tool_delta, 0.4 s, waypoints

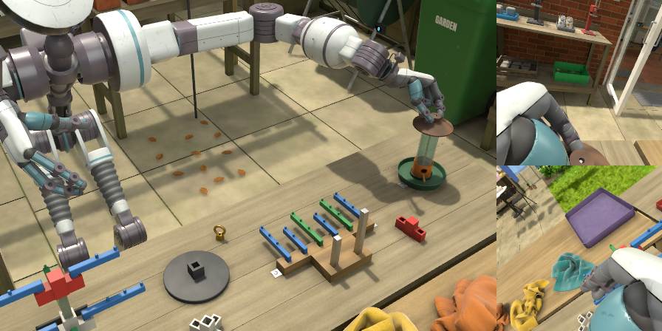R -328 628 854, 82 51 26, 7 36 -93, 119, tips 21 -14 152, 30 130 154, 6 130 155. L 539 851 1346, 41 72 -56, -80 -2 -61, 12, tips 24 -37 153, 24 -82 154, 9 -56 78. Camera 1079, 0 61 79, 100 0 0

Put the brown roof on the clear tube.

R500500500 L492500508500500500488t502479494i503521493m500500500
